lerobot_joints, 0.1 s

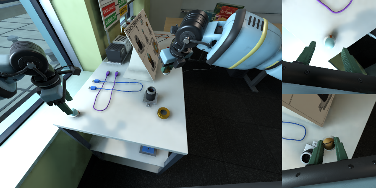R joints 125 34 -84 95 -107 81 -138, 629 -143 134, 42 8 -90, 32 -95 6, 26. L joints 115 55 -79 110 -92 97 -14, 491 276 69, 0 1 -100, -94 -35 0, 63. Torso joints 330. Base. Camera 217 -4 428, 66 -3 -75, -5 -100 0
{"right_j1.pos": 124.8, "right_j2.pos": 33.9, "right_j3.pos": -83.5, "right_j4.pos": 95.1, "right_j5.pos": -106.7, "right_j6.pos": 81.4, "right_j7.pos": -137.8, "right_grip.pos": 24, "left_j1.pos": 115.3, "left_j2.pos": 55.0, "left_j3.pos": -78.7, "left_j4.pos": 110.5, "left_j5.pos": -92.0, "left_j6.pos": 96.9, "left_j7.pos": -14.3, "left_grip.pos": 57, "t1.pos": 330.2, "forward.pos": 0.0, "left.pos": 0.0, "turn_left.pos": 0.0}

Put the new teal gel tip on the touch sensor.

{"right_j1.pos": 124.8, "right_j2.pos": 33.9, "right_j3.pos": -83.5, "right_j4.pos": 95.1, "right_j5.pos": -106.7, "right_j6.pos": 81.4, "right_j7.pos": -137.9, "right_grip.pos": 0, "left_j1.pos": 113.3, "left_j2.pos": 55.5, "left_j3.pos": -79.4, "left_j4.pos": 111.1, "left_j5.pos": -93.8, "left_j6.pos": 95.2, "left_j7.pos": -12.4, "left_grip.pos": 44, "t1.pos": 330.2, "forward.pos": 0.0, "left.pos": 0.0, "turn_left.pos": 0.0}
